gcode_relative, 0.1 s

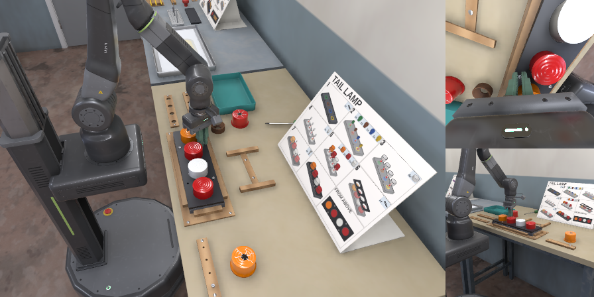R 371 -112 47, 0 0 -100, -90 -43 0, 8. Base. Camera 236 -892 760, 18 70 -69, 97 -25 0

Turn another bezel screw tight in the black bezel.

G91 G1 X0.3 Y-0.1 Z0.0 A0.0 B0.0 C-12.0 S0.0
